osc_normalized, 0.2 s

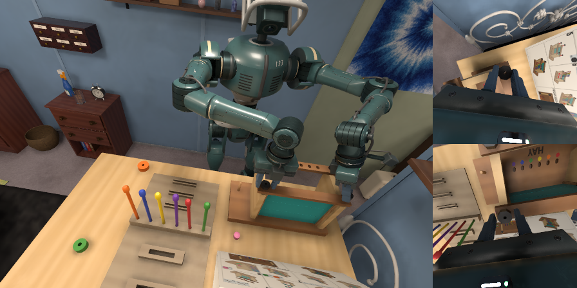R 538 -65 223, 0 1 -100, 18 98 1, 39. L 594 176 231, 29 30 -91, 72 -70 0, 27. Base. Camera 869 -304 719, -71 15 -69, 12 99 9

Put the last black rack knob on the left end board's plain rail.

[0.000, 0.000, 0.000, 0.000, 0.000, 0.000, 0.30, 0.001, -0.001, -0.030, 0.000, 0.000, 0.000, 0.99, 0.000, 0.000, 0.000]
